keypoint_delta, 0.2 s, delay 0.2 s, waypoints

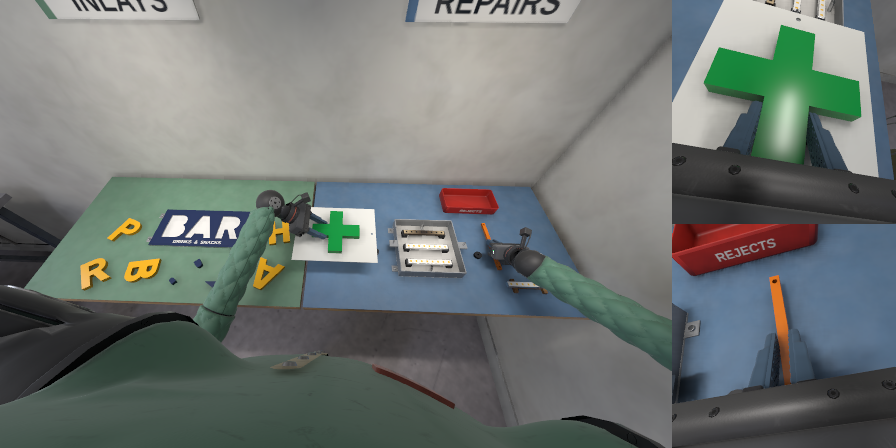R 603 829 499, 3 64 76, 100 0 -4, 12. L -50 735 498, 76 65 -3, -4 0 -100, 48. Base. Camera 859, 0 82 58, 100 0 0

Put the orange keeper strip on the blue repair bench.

R500510500482501500518500499 L500500500501498512500498488 B500500500
